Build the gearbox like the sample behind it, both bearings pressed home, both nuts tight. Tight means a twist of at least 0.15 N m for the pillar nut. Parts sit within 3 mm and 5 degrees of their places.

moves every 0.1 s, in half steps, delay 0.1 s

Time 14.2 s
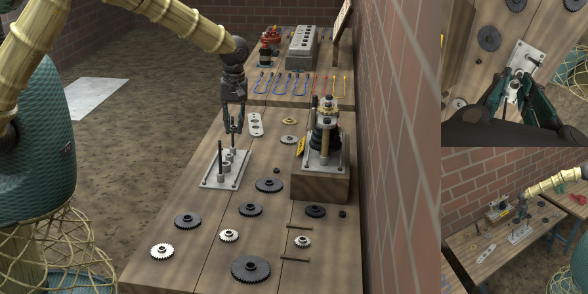C526 R507645596500600499400500508023e416527546

R488570575500516500500e534536539
R492586553500514500500e552548503
R498590528501510498500e550546499
R498582513501508498500
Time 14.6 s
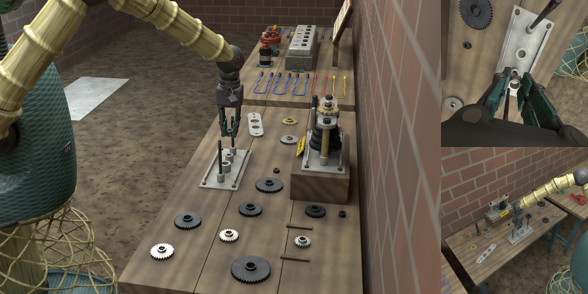C526 R505659613499600499402500520023e423535555

R495558507e527528500
R496534502500502500500e524522480
R500516497e516514482
hold
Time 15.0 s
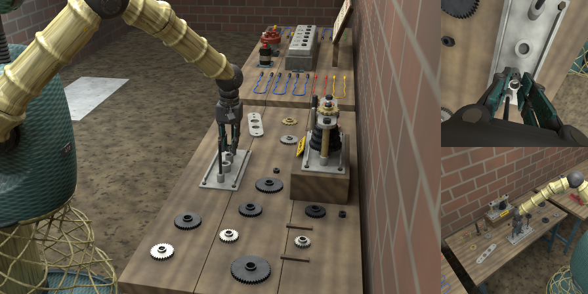C526 R504672615500600500403500523023e430542555

hold
hold
hold
R500502500
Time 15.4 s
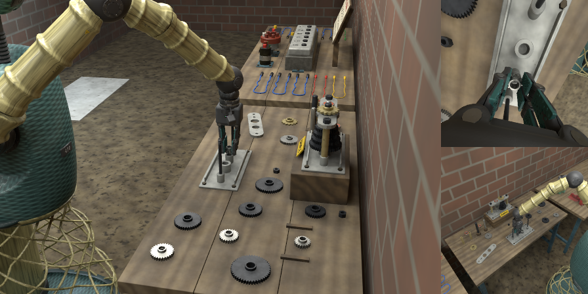C526 R504673615500600500403500524023e431542554

R500504500
R498504499
R498506499
R498506499
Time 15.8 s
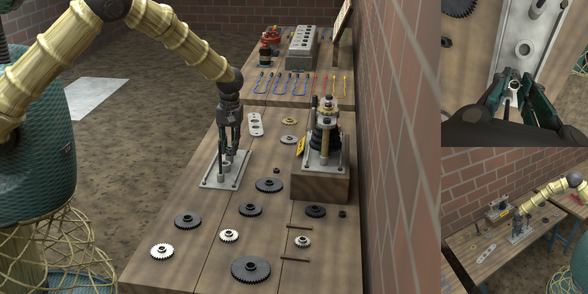C526 R504674615500600500403500524023e431543554

R499506502
R500506500
R500506500
R500504500
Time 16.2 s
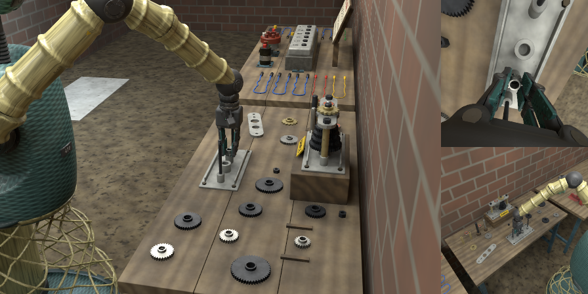C526 R504675615500600500403500523023e432543554

hold
hold
R500502500500500500514
hold
hold
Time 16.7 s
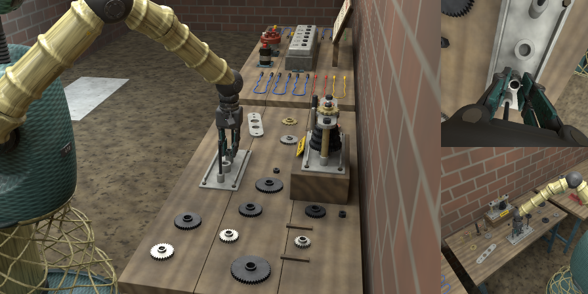C526 R504676615500600500403500524029e432543554

hold
R498494499
R500482500
R500462500
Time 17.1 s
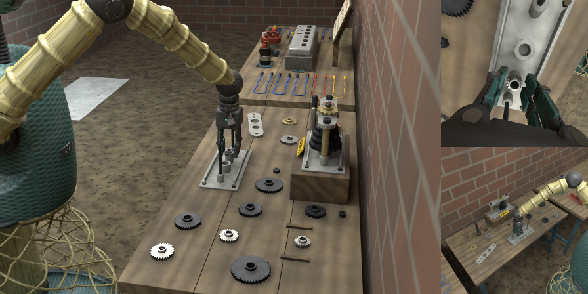C526 R504676614500600500403500524037e432543554

R500438497
R500418490500500500540
R502404480500500500540
R503404465500500500540
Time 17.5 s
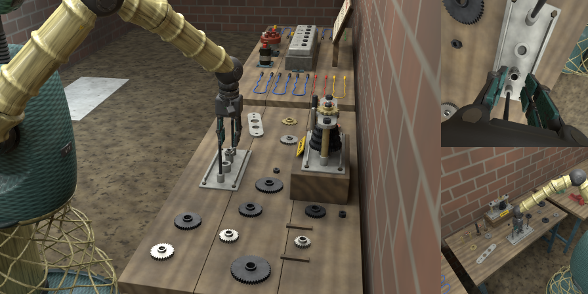C526 R504663614500600500403500524037e427537551

R504412449500500500540
R505430430500500500538
R508454413
R509478401
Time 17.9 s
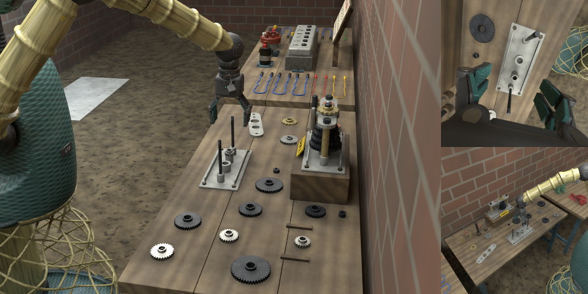C526 R505644602501600500403501524100e419529540

R510500397
R508512398
R508518398
R508522398
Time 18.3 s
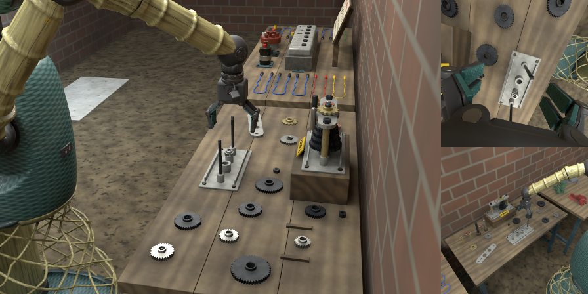C526 R506642583500600500403500524111e416528525

R507524397
R508522398
R508520398
R508520398e496518433
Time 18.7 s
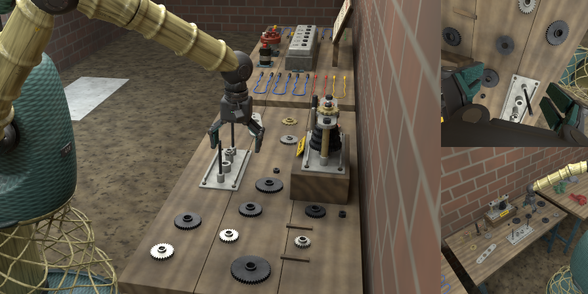C526 R508646560500600500403500524111e415529511

R508522398e496520433
R508522395500500500500e494518439
R507522397e493518444
R507520400
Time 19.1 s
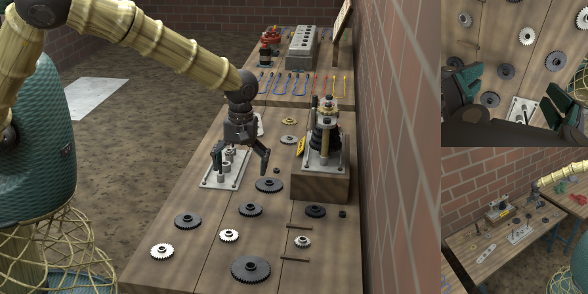C526 R510652534500600501403500524111e413534496

R508522398
R508522398
R508524398
R507528400
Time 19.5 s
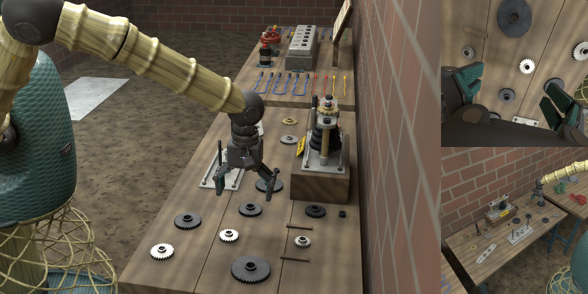C526 R512656514500600501403500523111e412539484

R508534403
R507546407
R507558417e510544455
R506568433
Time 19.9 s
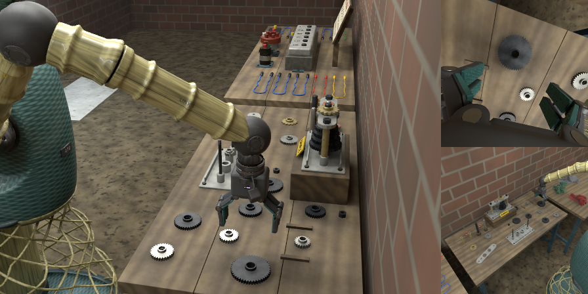C526 R514664489500600501403500523111e411546473

R504572453
R502560477
R500540493
R500520497
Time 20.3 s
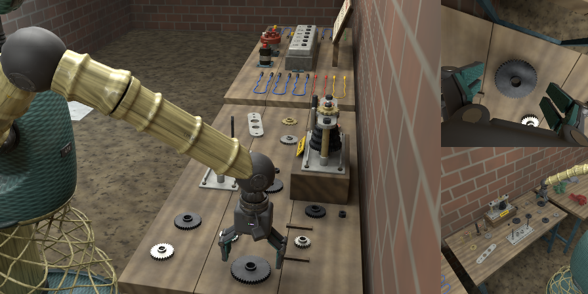C526 R515678478500600501403500523111e415555467

hold
R499502502
hold
hold
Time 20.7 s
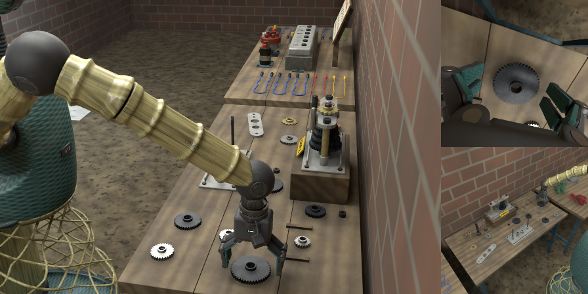C526 R515682477500600500403500523111e416556467

R498498506
R496500512
R494508515
R495518514
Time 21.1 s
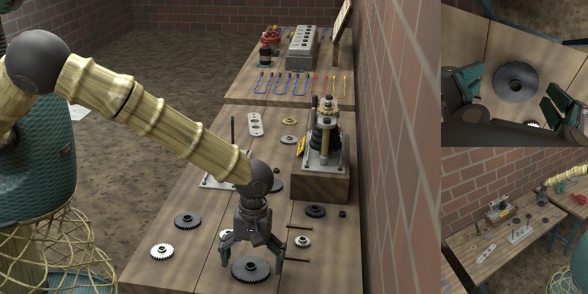C526 R514682478500600500403500523111e416556467

R499520509
R500516503
R499506502
hold
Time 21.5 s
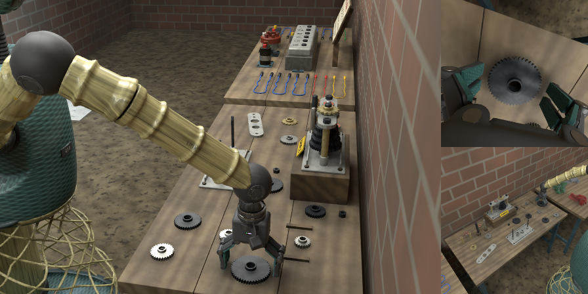C526 R514686480500600500403500523111e418557468

R499498502500500500463
hold
hold
hold
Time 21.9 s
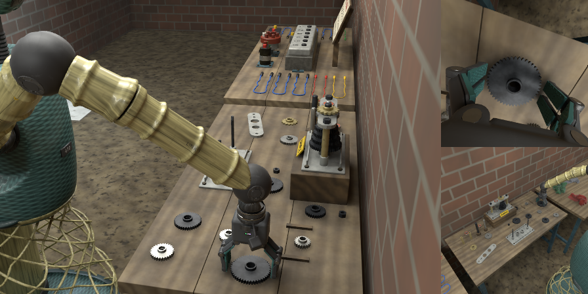C526 R513686480500600500403500523093e418557468

R500498500
R502488501
R501474506
R498456530
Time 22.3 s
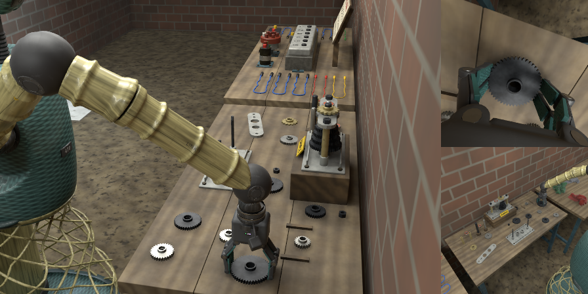C526 R513686480500600500403500523089e418557468

R493442559
R491440579
R490442591e492460539
R488448597
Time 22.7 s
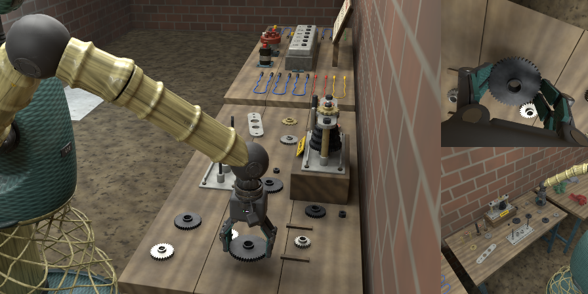C526 R512675491500600500403500523089e416549474

R489450595
R491450599
R488450600
R489450598
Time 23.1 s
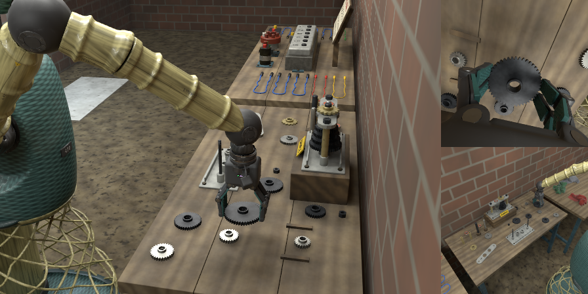C526 R510666510500600500403500524089e414540485

R489450598
R488450600500498500500
R489452598
R489450598
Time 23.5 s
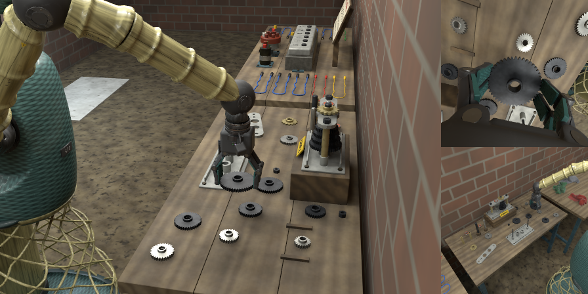C526 R508655535500600500403500523089e413533498

R489452598
R488452597e495482548
R488450597
R491450596
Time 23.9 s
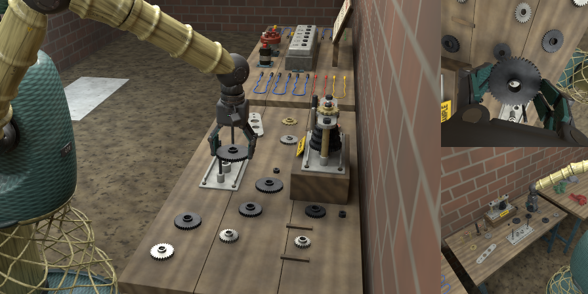C526 R506646554500600500403500523089e412527510

R489450598
R489452598
R489456595
R491464585
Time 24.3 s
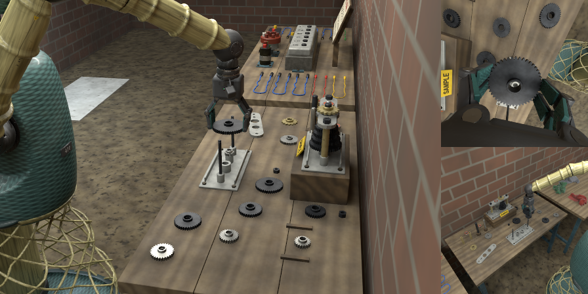C526 R503636576500600500403500523089e410524523

R491482572
R492520556
R496558541
R498588528
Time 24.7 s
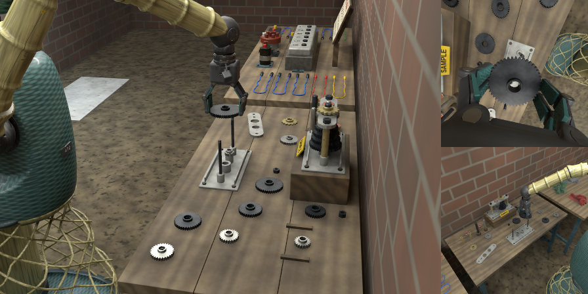C526 R501631594500600500403500523089e411523534

R499600519
R496604512
R497604505
R499594502
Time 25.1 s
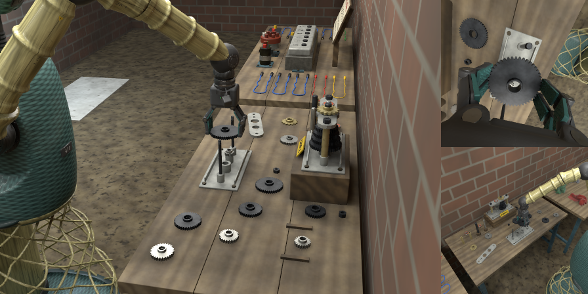C526 R501655600500600500403500523089e420530540

R497580500
R498556499
R498532499
R498510499
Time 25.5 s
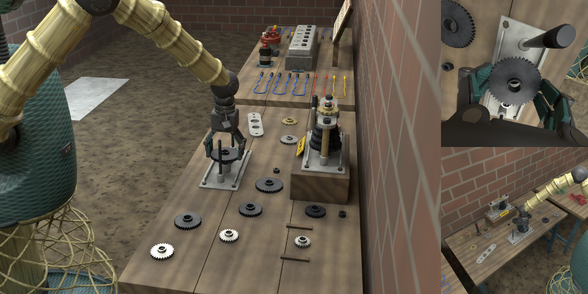C526 R500672600500600500403500523089e427537544

R500500500
R500496500
hold
hold
R500500500
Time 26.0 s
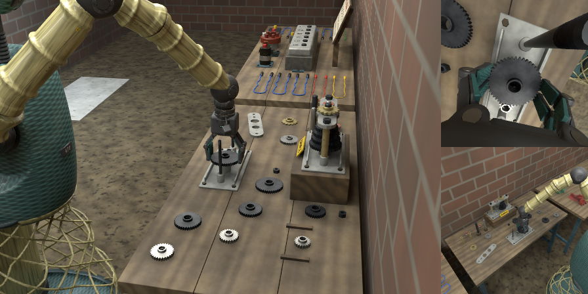C526 R500675600500600500403500523089e428538545

R500506500
R500508500
R498506499
R498506499
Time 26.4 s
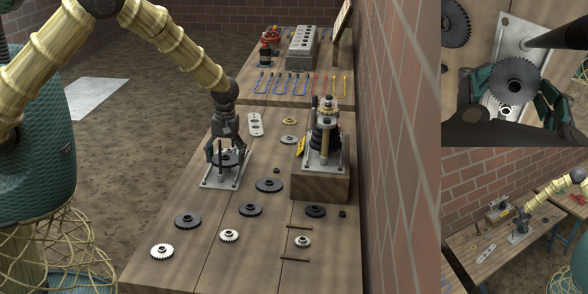C526 R501677600500600500403500523089e429539545

R500506500
hold
R499498502
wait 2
R500496500
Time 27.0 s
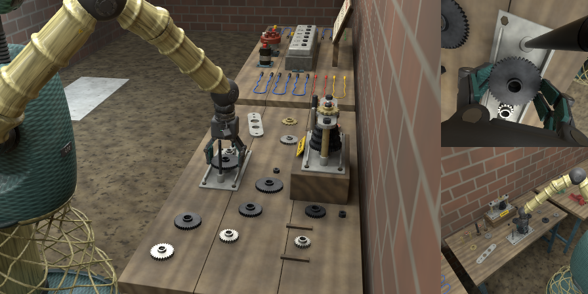C526 R501678600500600500403500523089e430540545

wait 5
R499500502500500500513
hold
hold
hold
R498494499
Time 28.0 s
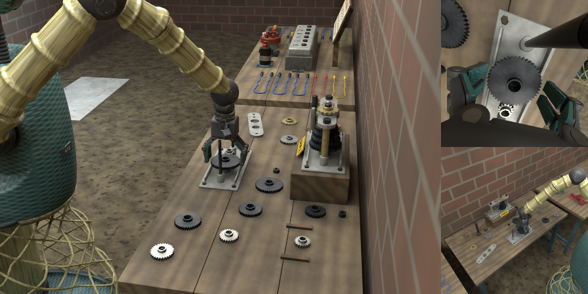C526 R501678600500600500403500523102e430540546

R500482500
R499466494
R498448482
R496444460500500500460
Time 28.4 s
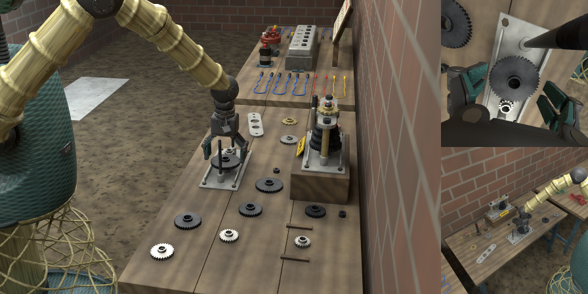C526 R500674600500600500403500523102e428538544

R491456433502500501460
R489478411500500503460
R492496401499500502478
R497508400
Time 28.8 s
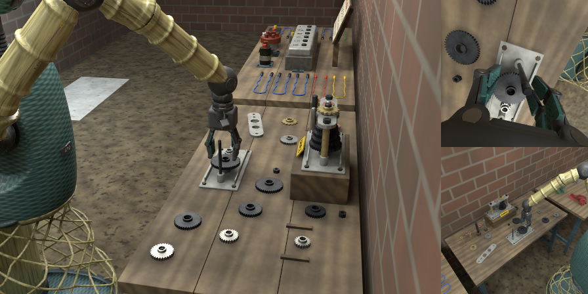C526 R499665589500600501403500523064e422532533

R507512400
R522514400500500500500
R534514404
R544514406
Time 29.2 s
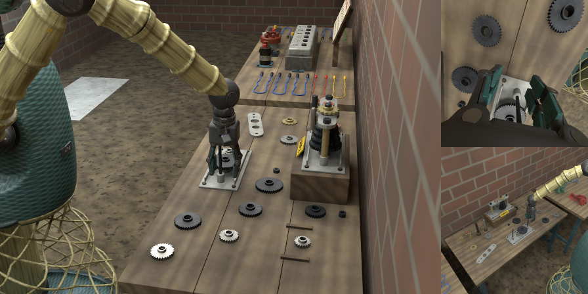C526 R500667563500600501403500523057e420533518

R552514412
R559512417
R563510417
R567510423
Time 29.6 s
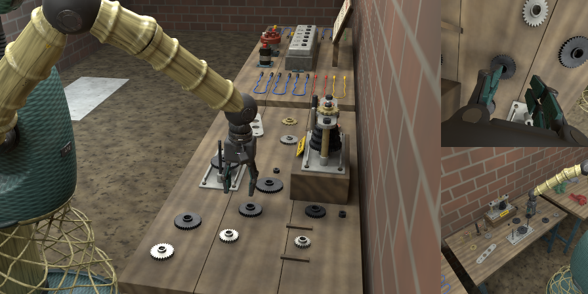C526 R512670543499600501403499523057e424539506

R569510424
R570510425
R572510426
R572512429
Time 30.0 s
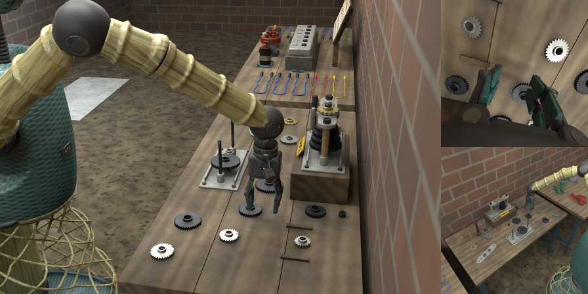C526 R527672526499600500403499523057e430550498

R574512427
R567514433e530560475
R558518438500502497500
R544520455
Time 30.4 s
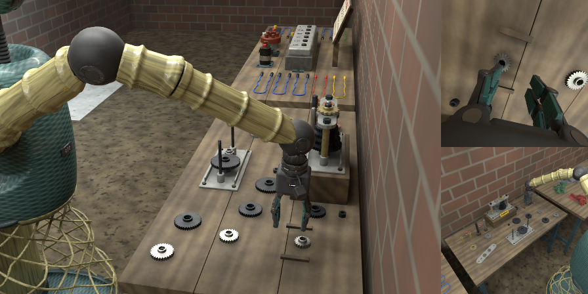C526 R541674511499600500403499522057e437563492

R527516475
R513510489
R504504498
hold
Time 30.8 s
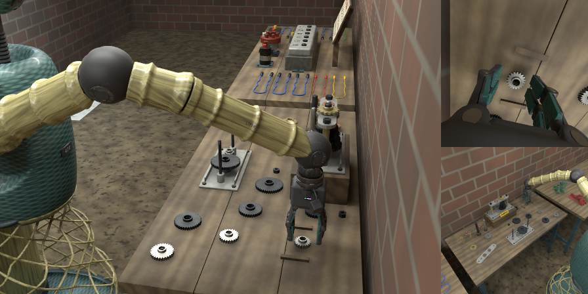C526 R549678503500600501403500523057e441570490

hold
hold
R495500507
R495504511
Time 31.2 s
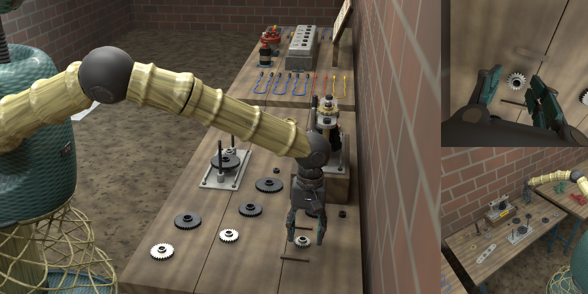C526 R549678503500600500403500523057e441570490

R495516511
R494526508
R497526505
R500516503
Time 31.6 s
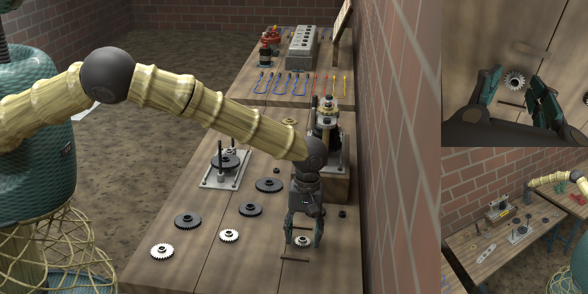C526 R548682505500600500403500523057e442571491

R500506503
R499500502
R499498502500500500463
R500498500
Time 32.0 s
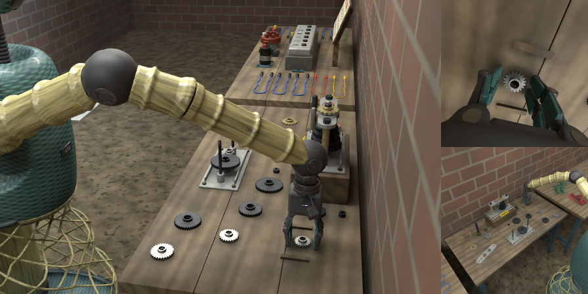C526 R548684505500600500403500523057e442572491

hold
hold
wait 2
R500498500
R499488502
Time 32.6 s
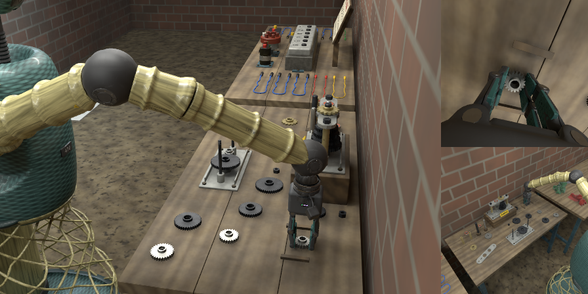C526 R548684505500600500403500523034e442572491

R498476506
R489466529
R478464555
R469466578
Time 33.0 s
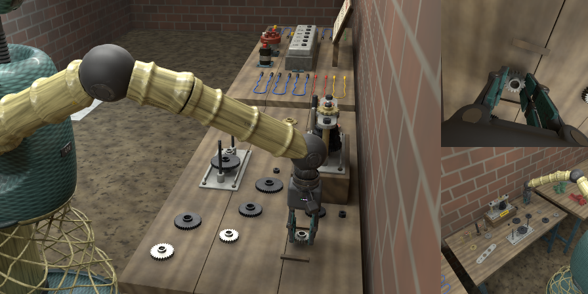C526 R547680507500600501403500523034e441568492

R462468591
R459472596
R461474597
R461476597
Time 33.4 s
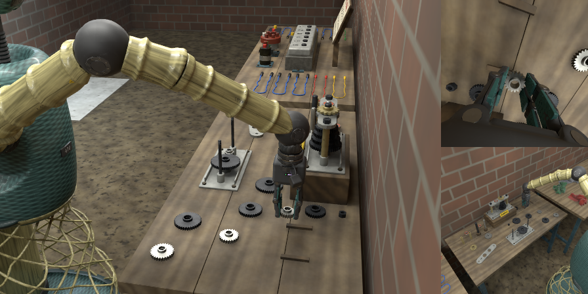C526 R540673526501600500403501523034e437557501

R461476597
R459476599e488468545
R461476597e489472544
R461476597
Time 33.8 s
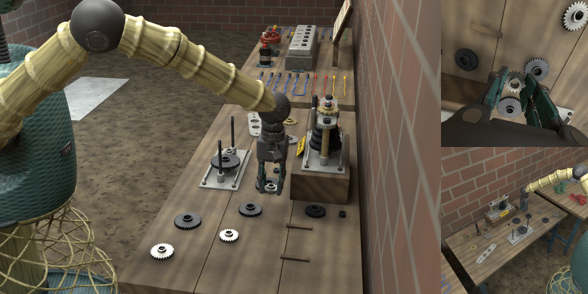C526 R532669545501600500403501523034e434549512

R462478595
R461478597
R459476596
R459476596
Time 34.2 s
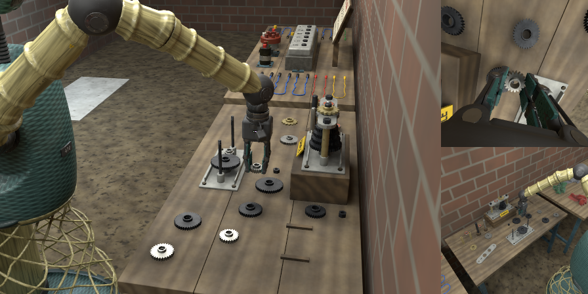C526 R522664570500600500403500524034e431542524

R461478597
R461482597
R461484597
R459494599
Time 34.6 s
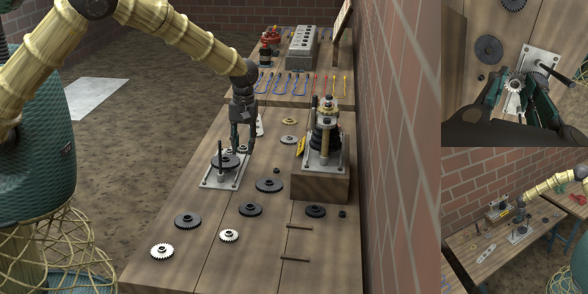C526 R514660589500600500403500524034e427537537

R461508593499498502500
R470528574
R477544553
R489542526
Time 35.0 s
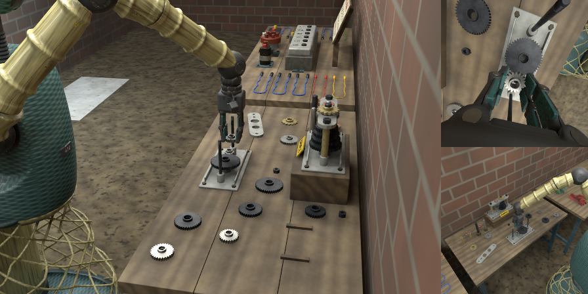C526 R505661611500600499403500523034e426537551

R497530508
R500514500
hold
hold
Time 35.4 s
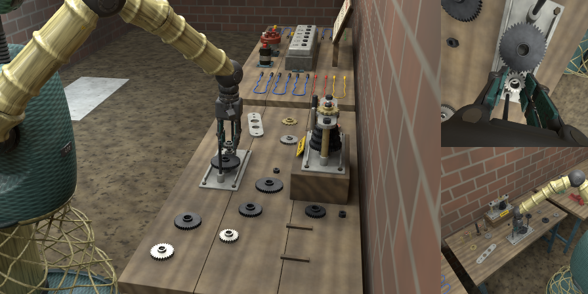C526 R504668614500600500403500523034e428540554

hold
R500500500
R499502502
R500504503
R500506503
R500506500
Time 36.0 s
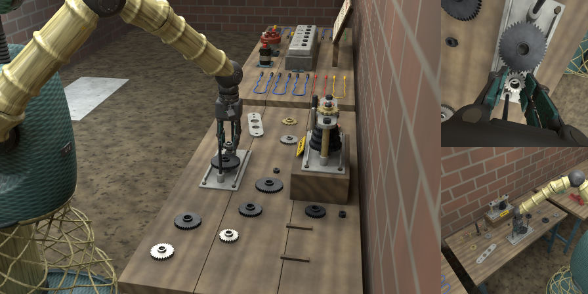C526 R504669615500600500403500523034e429540554

R500508500
R500508500
R500508500
R500506500
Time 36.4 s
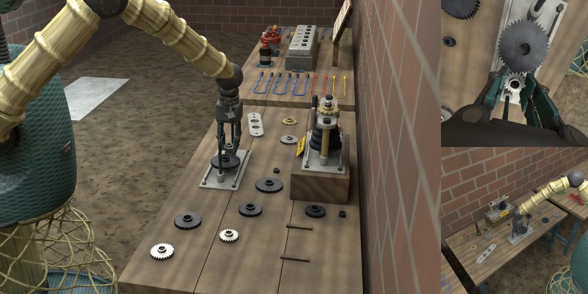C526 R504671615500600500403500523034e429541555

hold
R500498500
hold
hold
hold
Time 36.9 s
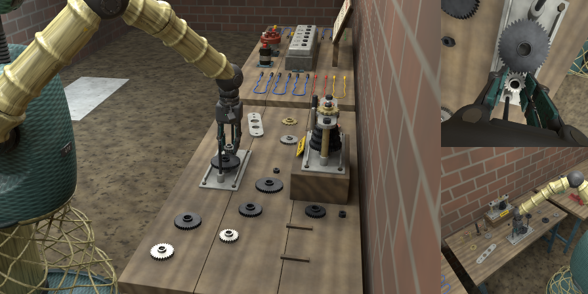C526 R504671615500600500403500523034e430541555

hold
hold
R500500500500500500513
hold
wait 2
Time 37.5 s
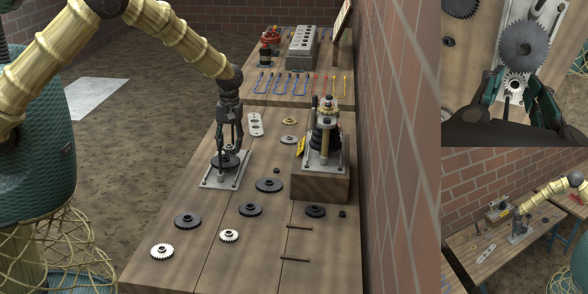C526 R504671615500600500403500523048e430541555

R497494500
R498484499
R503468495501500498540
R514454483501500498540
